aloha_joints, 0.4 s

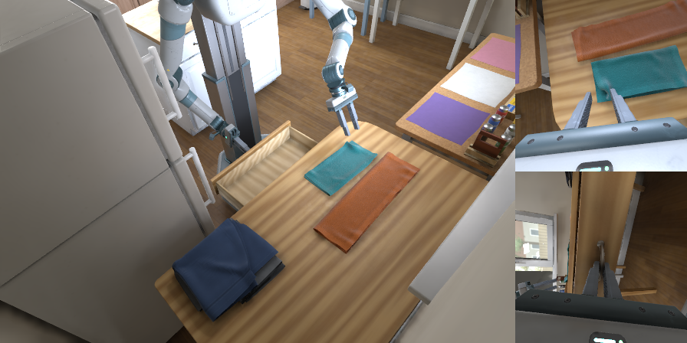R joints -26 14 -38 59 50 57 63, 244 -211 695, 96 0 -27, -27 0 -96, 11. L joints 35 23 -70 93 14 -70 61, 619 73 866, 50 -7 -86, -13 -99 0, 45. Torso joints 946. Base. Camera 1173 -855 1882, -53 38 -76, 69 71 -12
[0.617, 0.401, -1.226, 1.631, 0.250, -1.223, 1.058, 0.35, -0.458, 0.250, -0.671, 1.032, 0.881, 0.995, 1.092, 0.08, 0.946, 0.000, 0.000, 0.000]

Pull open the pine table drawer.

[0.616, 0.401, -1.227, 1.632, 0.249, -1.224, 1.059, 0.35, -0.482, 0.255, -0.681, 1.026, 0.881, 1.023, 1.091, 0.00, 0.946, 0.000, 0.000, 0.000]
